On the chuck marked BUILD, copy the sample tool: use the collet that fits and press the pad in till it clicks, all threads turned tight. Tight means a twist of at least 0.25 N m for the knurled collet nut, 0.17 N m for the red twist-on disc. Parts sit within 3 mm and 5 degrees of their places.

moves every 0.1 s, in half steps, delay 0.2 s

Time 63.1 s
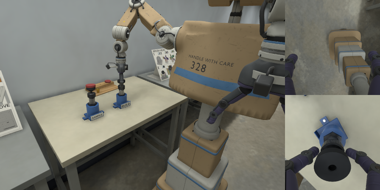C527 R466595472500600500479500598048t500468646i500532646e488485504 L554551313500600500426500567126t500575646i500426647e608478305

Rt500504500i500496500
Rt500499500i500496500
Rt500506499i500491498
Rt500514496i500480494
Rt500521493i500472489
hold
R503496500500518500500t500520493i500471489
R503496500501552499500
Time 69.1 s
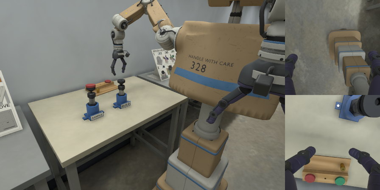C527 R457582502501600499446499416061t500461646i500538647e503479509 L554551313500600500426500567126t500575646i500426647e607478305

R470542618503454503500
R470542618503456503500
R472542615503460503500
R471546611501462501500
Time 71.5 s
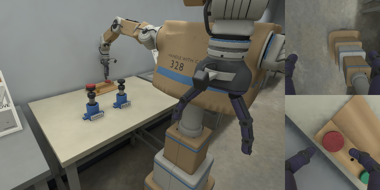C527 R424608553501600500506500400061t500461646i500538647e464510513 L536551315501600500426501567126t500575646i500426647e590478307

hold
hold
hold
hold
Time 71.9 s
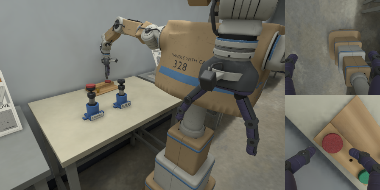C527 R425607553500600500506500400061t500461646i500538647e464511512 L536551315500600500426500567126t500575646i500426647e589478308

hold
hold
R500522500
R500544500
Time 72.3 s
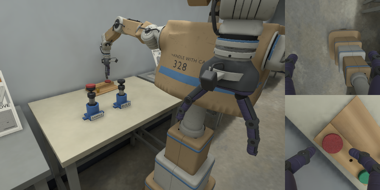C527 R425607553500600500506500400061t500461646i500538647e464510513 L537551315500600500426500567126t500575646i500426647e590478308

R500550497
R501536499
R503518500
R503504500
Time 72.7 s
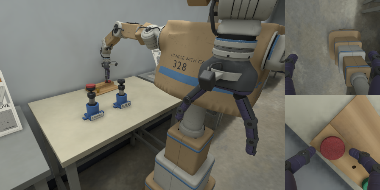C527 R425615553500600500506500400061t500461646i500538647e463517512 L536551315500600500426500567126t500575646i500426647e590478308

hold
hold
Rt500505500i500495500
hold
Rt500505500i500495500
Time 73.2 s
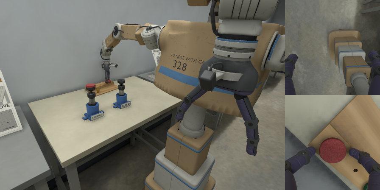C527 R425617553500600500506500400061t500461646i500538647e462519512 L537551315500600500426500567126t500575646i500426647e590478308

Rt500505500i500495500
Rt500505500i500495500
Rt500505500i500495500
Rt500502500
Rt500508498i500487497
Rt500513496i500478494
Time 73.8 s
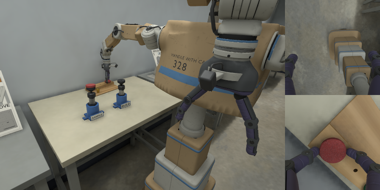C527 R425617553500600500506500400048t500468646i500533647e462519512 L537551315500600500426500567126t500575646i500426647e590478308

Rt500515496i500476493
R504494499t500516496i500476493
R504486499
R504476499
R504460496
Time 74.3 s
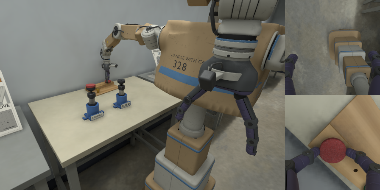C527 R425617553500600500506500400045t500469646i500531646e463519512 L537551315500600500426500567126t500575646i500426647e590478308

R507448490500498500500
R511444474500484500500
R515448456499468499500
R517454442499452499500
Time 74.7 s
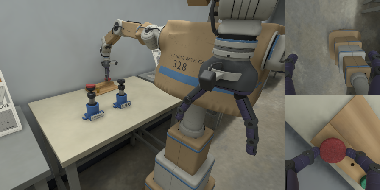C527 R425610552500600500507500400045t500470646i500531646e464513513 L537551315500600500426500567126t500575646i500426647e590478308

R519462435499440499500
R520466430497430500500
R523470430497426500500
R523470430497420500500
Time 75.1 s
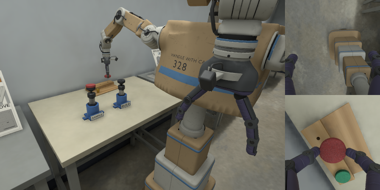C527 R428602541500600501537501407045t500470646i500531646e467497511 L537551315500600500426500567126t500575646i500426647e590478308

R521470429499416499500
R521470429499412499500
R521472429499410499500
R523470430499408501500
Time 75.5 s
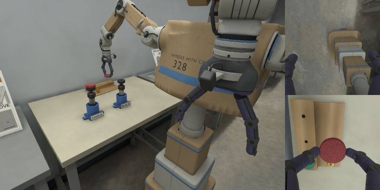C527 R432596527500600501581500441045t500470646i500531646e469485506 L537551315500600500426500567126t500575646i500426647e590478308

R521470429497406500500
R521470429499404499500
R523472430499406499500
R521472429497408500500
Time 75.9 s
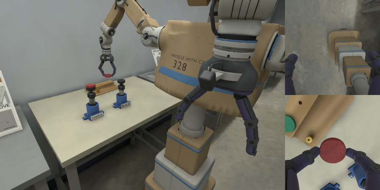C527 R436590512500600501600500503045t500470646i500531646e470475498 L537551315500600500426500567126t500575646i500426647e590478308

R521470429497408500500
R521470429499410499500e518472476
R523472433499412499500e530484507
R520472436499416499500e535496530
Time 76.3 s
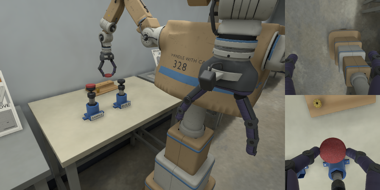C527 R439585497500600500577500564045t500470646i500531646e472467489 L537551315500600500426500567126t500575646i500426647e590478308

R520474439500422500500e530508540
R519476443500424500500e521516542
R516480452499430499500e511522538
R512484462499438499500e502526532
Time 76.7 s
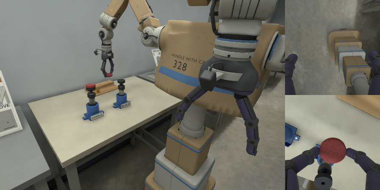C527 R443580484500600500527500596045t500470646i500531646e479465493 L537551315500600500426500567126t500575646i500426647e590478308

R509488470500446500500e498526528
R507490484500466500500e495518517
hold
hold
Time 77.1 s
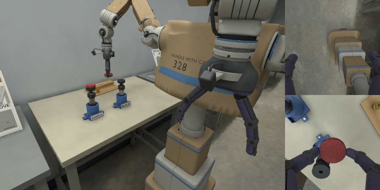C527 R446577475500600500482500598045t500470646i500531646e481470500 L537551315500600500426500567126t500575646i500426647e590478308

R503498500
hold
hold
B498503500
B492513500
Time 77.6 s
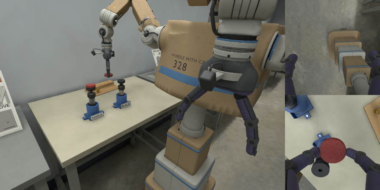C527 R446577475500600500476500597045t500470646i500531646e481471501 L537551315500600500426500567126t500575646i500426647e590478308

B484525500
B478533500
B477533500
B480529500
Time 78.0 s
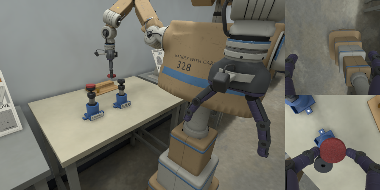C527 R453577473500600500476500597045t500470646i500531646e487470500 L544551314501600500426500567126t500575646i500426647e596478306

B488518500
hold
hold
hold
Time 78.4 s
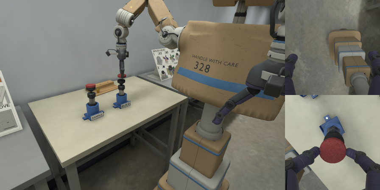C527 R467576472500600500476500597045t500470646i500531646e500471498 L558551312500600500426500567126t500575646i500426647e609478305

hold
hold
hold
hold
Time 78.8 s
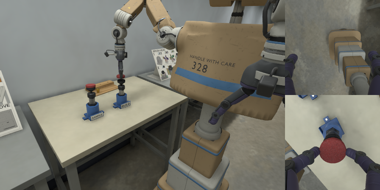C527 R465577472500600500476500597045t500470646i500531646e500471498 L556551312500600500426500567126t500575646i500426647e609478305

hold
hold
hold
R506504500500468500500e492522517
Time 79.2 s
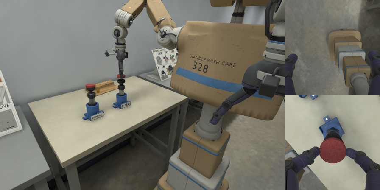C527 R465577472500600500476500597045t500470646i500531646e500471498 L556551312500600500426500567126t500575646i500426647e609478305

R506514500500436500500
R504514501500416500500
R503510503500418500500
R503506500500438500500
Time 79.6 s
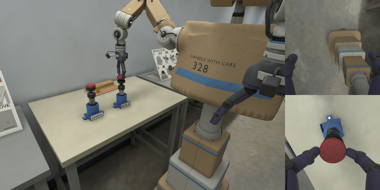C527 R466579472500600500450500586045t500470646i500531646e499474501 L556551312500600500426500567126t500575646i500426647e609478305

R503506500
R503504500500522500500
R503500500500566500500
R503498500499596501500
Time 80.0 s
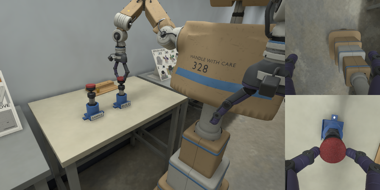C527 R466581472500600500424500565045t500470646i500531646e497475501 L556551312500600500426500567126t500575646i500426647e609478305

R503498500500610503500
R503498500501616501500
R503498500500616500500
R501498501500616500500
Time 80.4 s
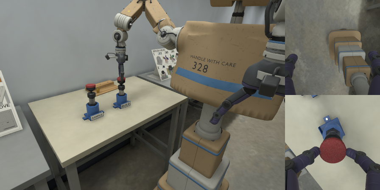C527 R466581472500600500482500598045t500470646i500531646e498476502 L556551312500600500426500567126t500575646i500426647e609478305

R503498503500620500500
R504498501500618500500
R504498501500618500500
R504498501500618500500
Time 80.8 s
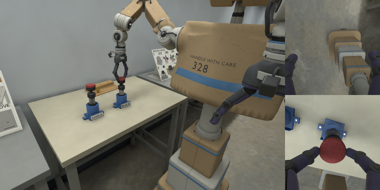C527 R465581472500600500560500580045t500470646i500531646e497476502 L556551312500600500426500567126t500575646i500426647e609478305

R504498501500614500500
R504498501500616500500
R504498501501618499500
R504498501501618499500
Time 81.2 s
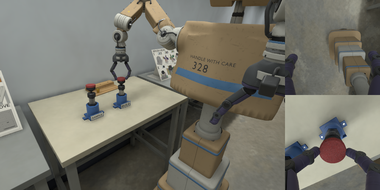C527 R465581472500600500599500511045t500469646i500531646e498477503 L556551312500600500426500567126t500575646i500426647e609478305

R504498501500618500500
R504498501500618500500
R504498501500620500500e496498496
R506498500500616500500
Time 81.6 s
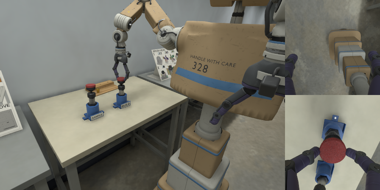C527 R466581472500600500582500442045t500470646i500531646e497478504 L556551312500600500426500567126t500575646i500426647e609478305

R506498500500618500500
R504498499500618500500
R503498500500614500500
R503496500500596500500
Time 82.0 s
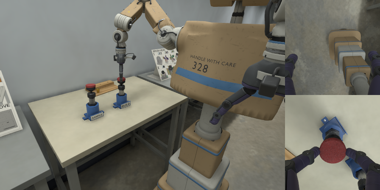C527 R466581472500600500501500400045t500470646i500531646e498478503 L556551312500600500426500567126t500575646i500426647e609478305

R504496499500574500500
R504498499500564500500
R503496500500560500500
R503496500500560500500
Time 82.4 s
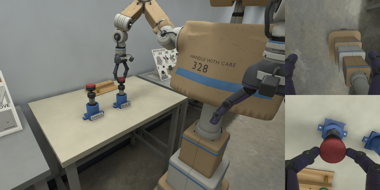C527 R466582472500600500442500418045t500470646i500531646e497478504 L556551312500600500426500567126t500575646i500426647e609478305

R503498500501556501500
R503498500500538500500
hold
hold
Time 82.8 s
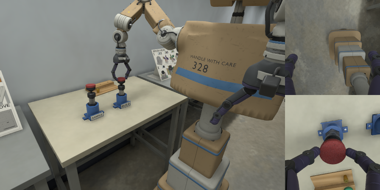C527 R466582472500600500417500444045t500470646i500531646e497479504 L556551312500600500426500567126t500575646i500426647e609478305

hold
R501496504501496501500t500508498i500488497
R501494504501492501500t500499500i500499500
R501492504501490501500t500498500i500502500
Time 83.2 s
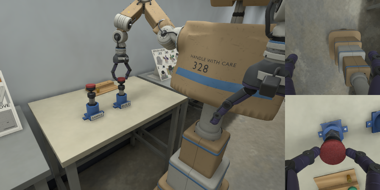C527 R466582471501600500414500449044t500470646i500531646e497479504 L556551312500600500426500567126t500575646i500426647e609478305

R500486503500490500500t500496500i500504500
R501468501500490500500t500490500i500509500
R501450499499488501500t500490500i500510500e524486501
R493448487499470501500t500493500i500506500e510494501
